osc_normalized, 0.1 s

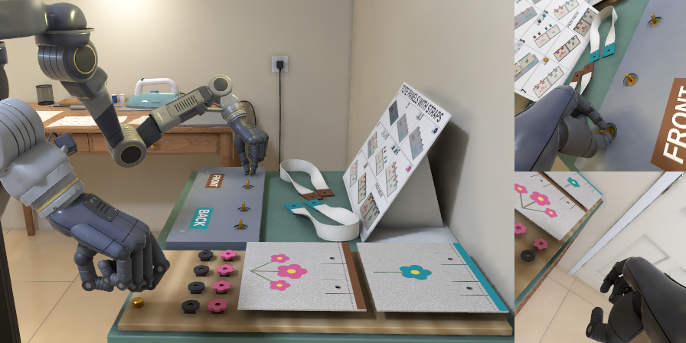R 373 -437 127, 0 0 -100, 100 0 0, 12, tips 17 27 106, 18 66 108, 6 43 74, -10 40 66, -22 39 60. L 482 378 36, 4 -3 -100, -76 64 -5, 0, tips 16 -37 125, 16 -57 126, 7 -44 66, -10 -42 59, -21 -41 53. Base. Camera 567 -1020 473, -5 95 -30, 100 4 -1

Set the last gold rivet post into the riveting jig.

[0.000, 0.000, 0.000, 0.000, 0.000, 0.000, 0.74, 0.000, 0.000, 0.000, 0.000, 0.000, 0.000, 0.000, 0.000, 0.000, 0.000, 0.000, 0.000, 0.000, 0.000, 0.000, 0.000, 0.000, 0.000, 0.000, 0.000, 0.000, 0.91, 0.000, 0.011, 0.000, -0.006, -0.009, -0.001, 0.000, 0.000, 0.000, 0.000, 0.000, 0.000, 0.000, 0.000, 0.000, 0.000, 0.000, 0.000]
